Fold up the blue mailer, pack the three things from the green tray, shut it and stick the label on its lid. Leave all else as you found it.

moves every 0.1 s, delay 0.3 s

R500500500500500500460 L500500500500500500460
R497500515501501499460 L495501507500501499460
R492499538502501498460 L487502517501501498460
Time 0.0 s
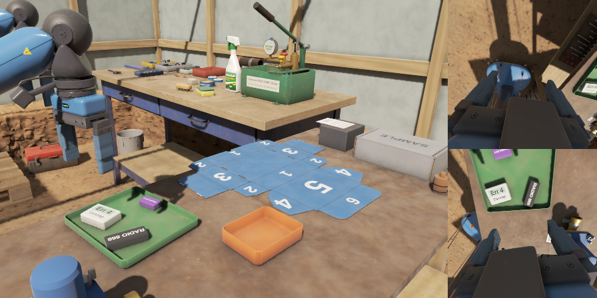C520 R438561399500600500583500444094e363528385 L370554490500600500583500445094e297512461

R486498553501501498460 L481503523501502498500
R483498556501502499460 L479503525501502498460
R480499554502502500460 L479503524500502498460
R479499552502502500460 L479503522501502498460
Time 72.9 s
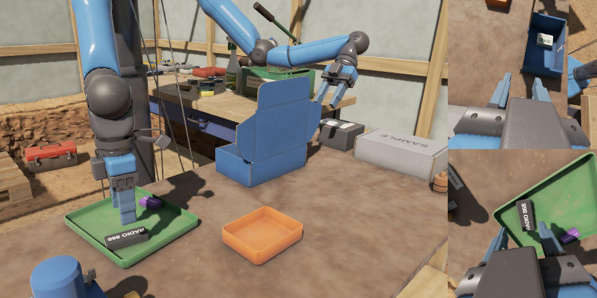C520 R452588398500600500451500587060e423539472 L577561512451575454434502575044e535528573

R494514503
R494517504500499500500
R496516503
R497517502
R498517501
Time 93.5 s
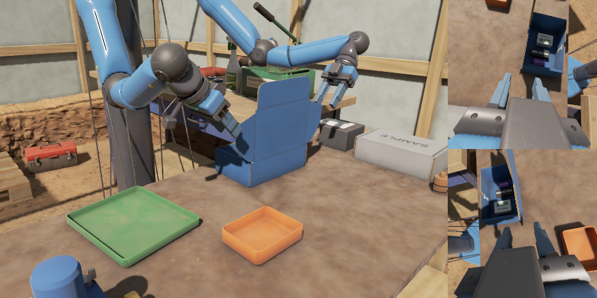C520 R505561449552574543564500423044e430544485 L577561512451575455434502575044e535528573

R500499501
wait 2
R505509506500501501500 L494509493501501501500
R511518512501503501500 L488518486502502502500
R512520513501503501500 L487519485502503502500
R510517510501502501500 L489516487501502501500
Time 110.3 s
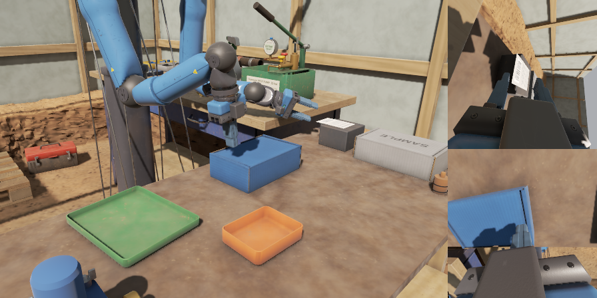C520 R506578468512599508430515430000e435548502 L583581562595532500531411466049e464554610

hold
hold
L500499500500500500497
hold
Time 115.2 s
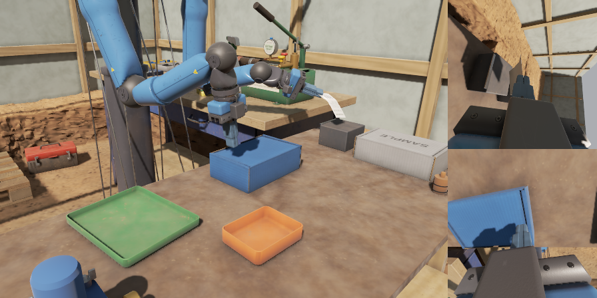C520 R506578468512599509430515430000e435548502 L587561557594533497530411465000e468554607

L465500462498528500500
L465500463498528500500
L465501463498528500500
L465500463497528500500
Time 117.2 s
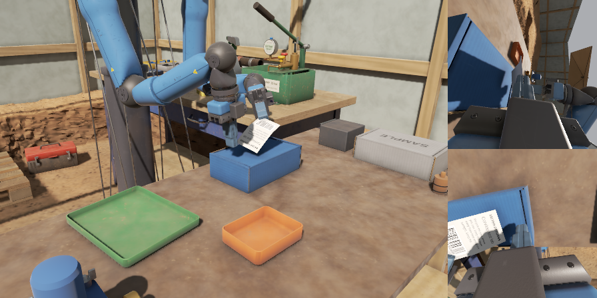C520 R506578468512599508430515430000e435548502 L529567496505526404474407473000e469554608

L499511502500501500500
L500515502
R502500502 L502517502
R512502512499500502500 L504519504
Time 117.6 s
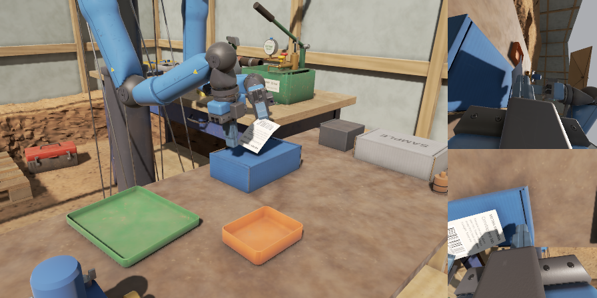C520 R506578468512599509430515430000e435548502 L530568496505526404474407473000e469554608

R523505523499500503500 L506519506
R525507525498500503500 L506519506
R522510522498499503500 L505517505
R516513516499499503500 L502510502
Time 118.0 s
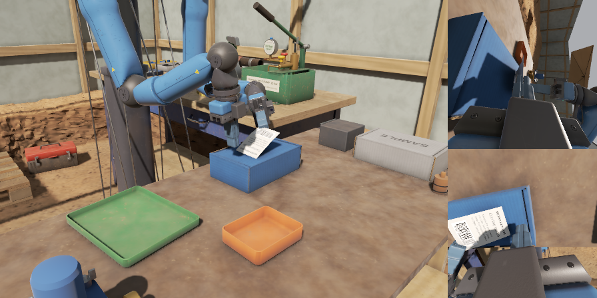C520 R508578470511599508430514430000e436548502 L530576497504526404474407474000e469554607

R509514510
R504512504499500501500
R501510502 L499500500
R500510501
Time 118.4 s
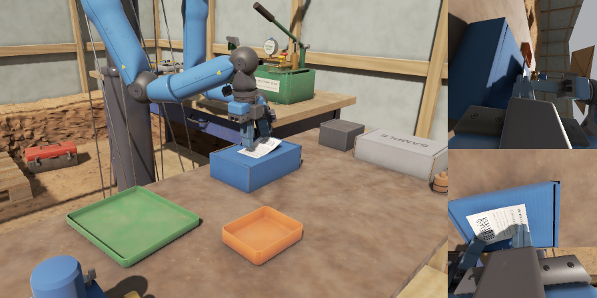C520 R517582479507600506430509429000e442546505 L532582499504526404474407474000e470555606

R500509500 L500500500500500500515
R500506500 L500498500
L500497500
hold
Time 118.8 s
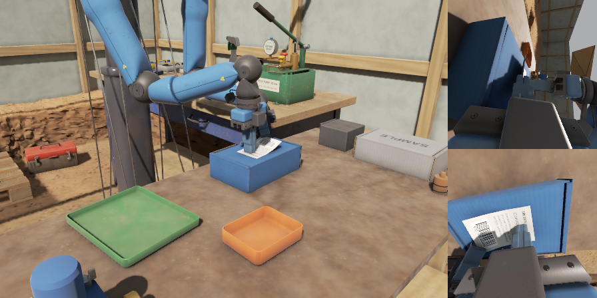C520 R519588481505600505430507429000e443546506 L532583499504526404474407474000e470555606

hold
hold
L501500502
L502498508
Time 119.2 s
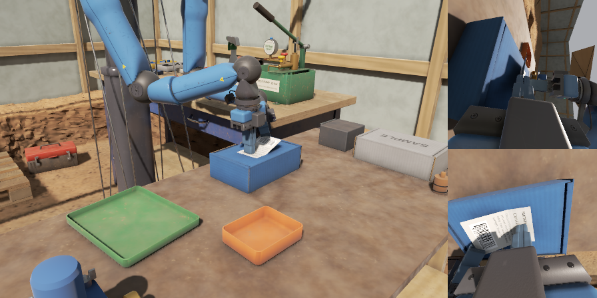C520 R519588481505600504430507429000e442546506 L532582498504526404474407474000e470554606

L503495515
L503493520
L505491524502501500540
L515485527510507498540
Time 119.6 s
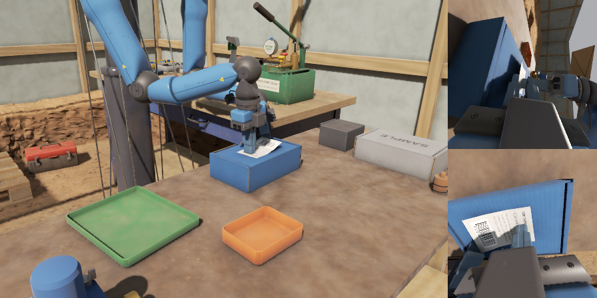C520 R519588481505600504430507429000e443546506 L532582500504526404474407474015e469554607

L526479530520512497527
L536480531526514496500
L542483529527515496500
L545485526527515496500
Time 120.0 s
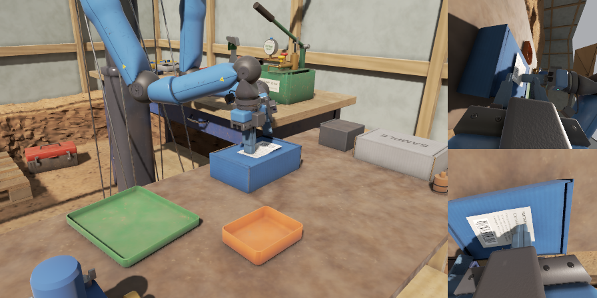C520 R519588481505600504430507429000e443546506 L533578509502529404473408471037e466554607

L542486524525514496500
L527490515516509498500
hold
L502500499
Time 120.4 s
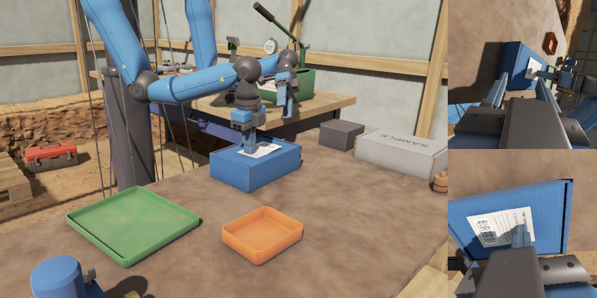C520 R519588481505600504430507429000e442546506 L551569524485565426457428445056e489554596

hold
hold
hold
hold
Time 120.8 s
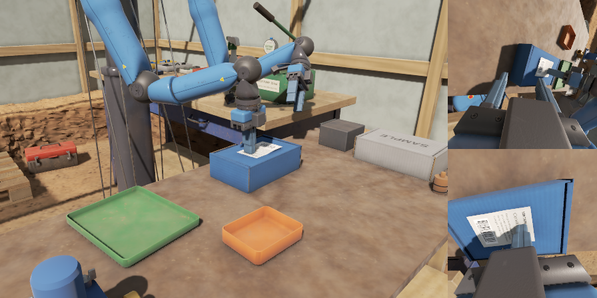C520 R519588481505600504430507429000e443546506 L558566528480575437451437440056e500551592

hold
L501501499
hold
hold
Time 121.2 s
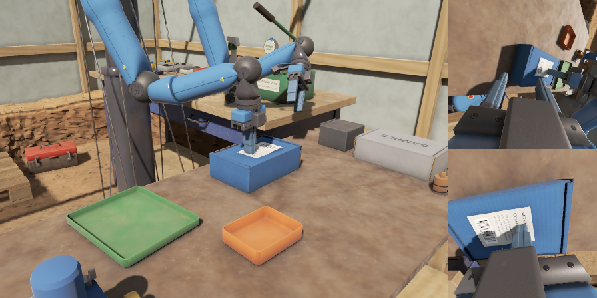C520 R519588481505600504430507429000e443546506 L558566528480575437451437440056e500551592

L501500499
hold
R500504500
R500496500
R502487502501500501528
R509480509500500501500
R516479516498500502500
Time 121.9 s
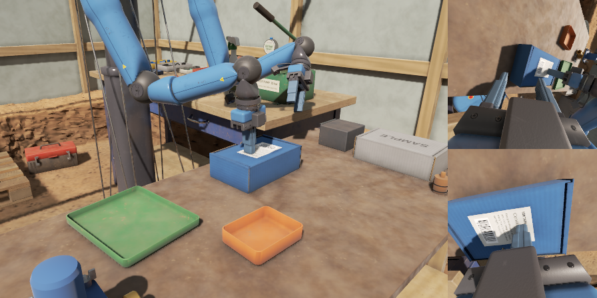C520 R519588481505600504430507429000e443546506 L558566528480575437451437440056e500551591

R519488520498500502500
R519498519498500502500
R513508513
R507513506499500501500
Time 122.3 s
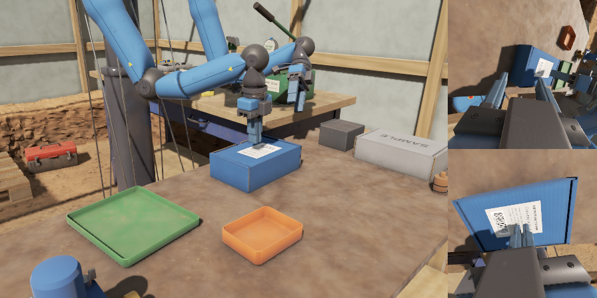C520 R523581485503600504430505429005e447544506 L558566527480575437451437440056e500551591

R502515502499500501500
R500515500499500501500
R499513500 L500500500
R500510501
